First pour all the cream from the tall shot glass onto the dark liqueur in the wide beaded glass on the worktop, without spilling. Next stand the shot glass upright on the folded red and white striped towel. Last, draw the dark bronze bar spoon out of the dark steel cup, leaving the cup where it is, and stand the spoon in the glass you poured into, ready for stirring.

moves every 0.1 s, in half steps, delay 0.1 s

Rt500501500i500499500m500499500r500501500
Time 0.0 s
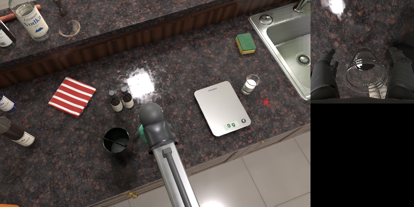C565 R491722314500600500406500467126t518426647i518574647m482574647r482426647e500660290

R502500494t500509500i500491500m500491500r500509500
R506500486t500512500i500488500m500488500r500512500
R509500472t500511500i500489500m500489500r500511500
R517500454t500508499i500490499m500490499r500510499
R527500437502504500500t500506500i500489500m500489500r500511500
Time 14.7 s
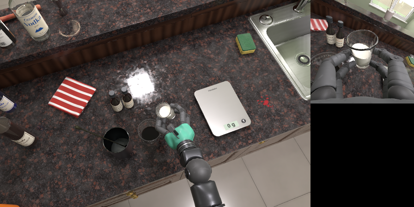C565 R504700330467536588579459546037t518474646i518527646m482525646r482476646e530678251

R486498490511488470500
R492498494511488472500
R494496496513488470500
R498498498513488470500
R500498500511488470500
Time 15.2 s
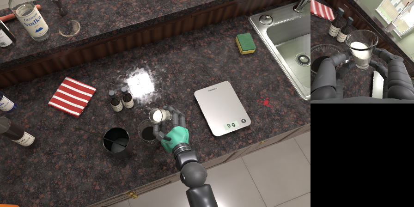C565 R501699328468534588558433547037t518474646i518527646m482525646r482476646e528678250

R500500504511488470500
R502500504511488470500
R502500504511488470500
R502500504511488470500
R500500504511488472500
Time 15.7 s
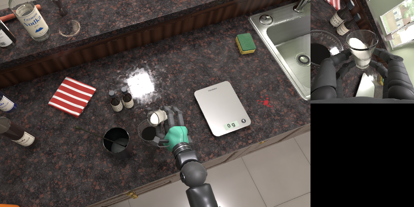C565 R502699329467534588530415544037t519474646i518527646m482525646r482476646e528678251

R498500504511488472500
R496498502511488470500
R496498502511488470500
R496498502511488470500
R494498502511490470500
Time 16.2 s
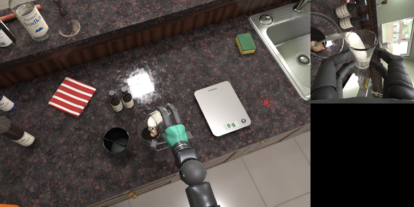C565 R501699330467534588500407536037t519474646i518527646m482525646r482476646e527678252

R492498500513490470500
R492496500513488470500
R492498498513488470500
R490498498511488470500
R490498498511488472500
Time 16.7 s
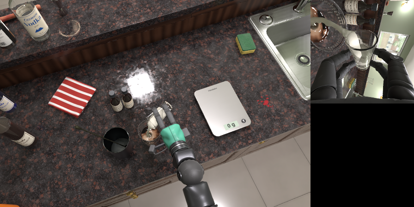C565 R499698330467533589472407524037t519474646i518527646m482525646r482476646e526678252

R490498498511490472500
R490498496513490470500
R490498496513488470500
R490496496511490474500
R490496496510492478500
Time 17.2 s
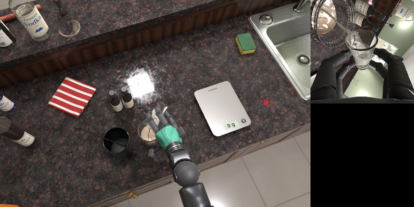C565 R496697329467532589442419508037t519474646i518527646m482525646r482476646e523678251

R494498496508494484500
R498498498506496490500
hold
R498500500
hold
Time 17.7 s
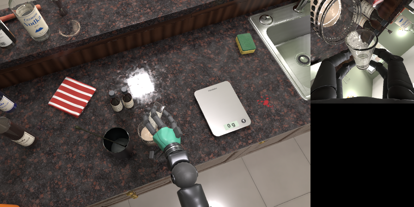C565 R495697329467531589434425502037t519474646i518527646m482525646r482476646e522678250

hold
hold
hold
hold
hold
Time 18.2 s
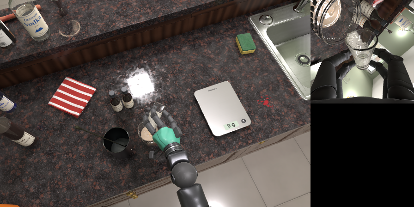C565 R494697329467531589434425502037t519474646i518527646m482525646r482476646e522678250

hold
hold
hold
hold
hold
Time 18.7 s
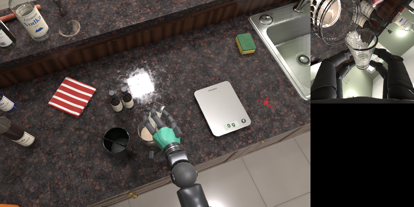C565 R494697329467531589434425502037t519474646i518527646m482525646r482476646e522678250

hold
hold
hold
R500498500
R500490500e500492500
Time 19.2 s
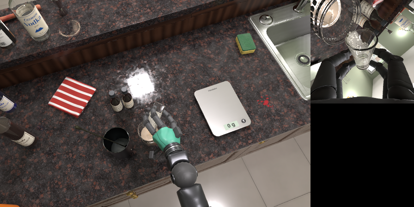C565 R494697329467531589434425502037t519474646i518527646m482525646r482476646e522678250

R500476498e500476500
R500458498t500515495i500480494r500518495e500464498
R500446500e500456498
R500444500e500456498
R500448500e500456498
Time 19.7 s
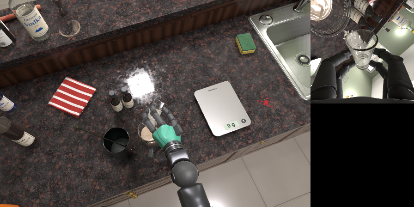C565 R494687329467530590434425501037t519474646i518527646m482524646r482476647e522668250

R500452500e500456500
R500456500e500456500
R500468500e500460502
R500484500e500480502
hold
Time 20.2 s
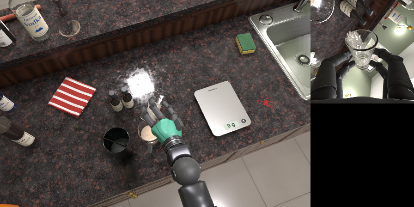C565 R494677329467531589434425502037t519474646i518527646m482524646r482476647e522658250

hold
hold
hold
R502500500498502504500
R506502502494504512500
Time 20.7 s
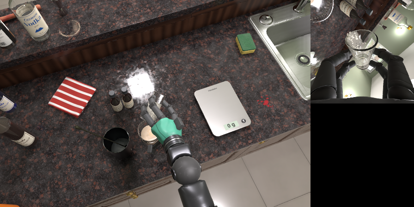C565 R494677329467531589434425502037t519474646i518527646m482524646r482476647e522658250

R510504504490508520500
R512504504489510526500
R512502504487510530500
R512502502487512532500
R512502502487512532500
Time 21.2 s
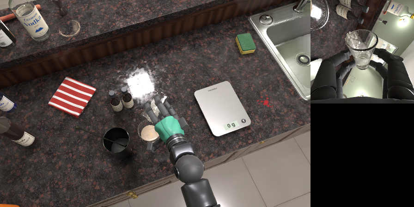C565 R497678330467532589454413515037t519474646i518527646m482524646r482476647e525658251

R510500502489512530500
R510500502489512530500
R508502500487512532500
R508502498487512532500
R506502500487512530500
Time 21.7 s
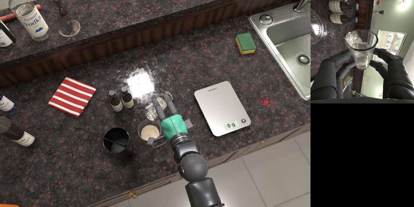C565 R500678330467533588484406530037t519474646i518527646m482524646r482476647e527658252

R498502504487512530500
R486502510489512530500
R464500521489514530500
R443500531489514530500
R427502544489516530500
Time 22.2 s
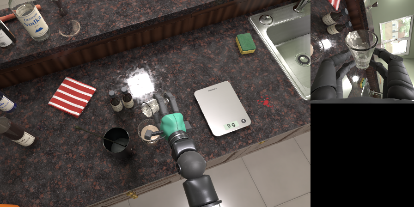C565 R495679333468534588516410540037t519474646i518527646m482524646r482476647e520658256

R421500552489516530500
R415500554491516530500
R413500556491518530500
R415500558491518530500
R415500558491518530500
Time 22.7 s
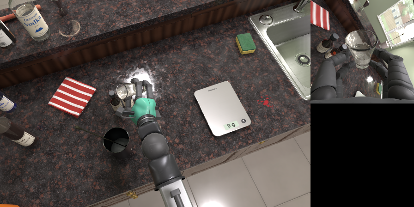C565 R472679348473535590546423544037t519474646i518527646m482524646r482476647e496658271

R415500556491518530500
R415500556493520530500
R415500552493520530500
R417502548493520530500
R417502542493520528500
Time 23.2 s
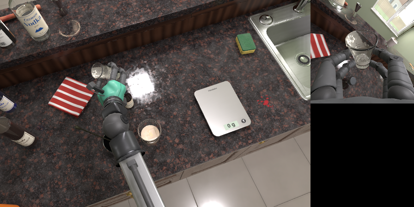C565 R452680362479535591570441539037t519474646i518527646m482524646r482476647e476658284

R417504536493520528500
R417504528493522528500
R418506522493522528500
R414506512493522528500
R416508504493522530500
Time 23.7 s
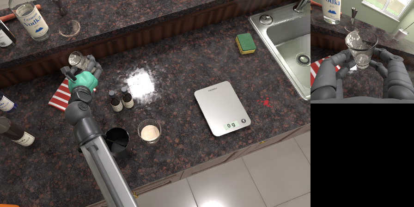C565 R429681371487537592590465527037t519474646i518527646m482524646r482476647e449658293

R414508496493520530500
R418508488493520528500
R426508482493518524500
R436508479494516522500
R458504483496510516500
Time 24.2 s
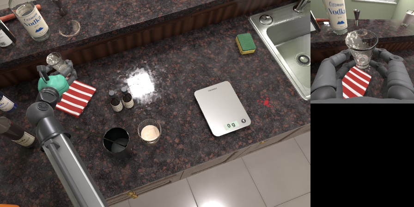C565 R405684369495542591599493508037t519474646i518527646m482524646r482476647e421658293

R474502487498506510500
hold
R498500498i501480495m501480493r501518494
Ri501480495m501480493r501518494
Ri501480495m501480493r501518494
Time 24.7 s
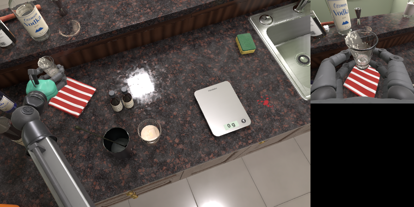C565 R400684367497543590600500504037t519474646i518527646m482524646r482476647e417658291

R500500500i501480494m501480493r501518494
R500506500e500506502
R500518500e500518500
R500532500e500532500
R500542500e500540502
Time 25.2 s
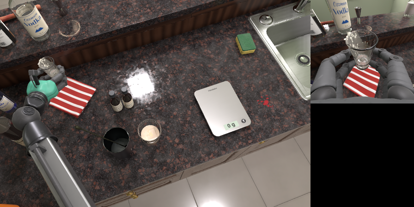C565 R400687367497543590600500504037t519474646i518527647m482524646r482476647e417662291

R500552500e500544504
R500558500e500544504
R500554500e500544504
R500548500e500544500
R500548500i501480494m501480493r501518494e500544500
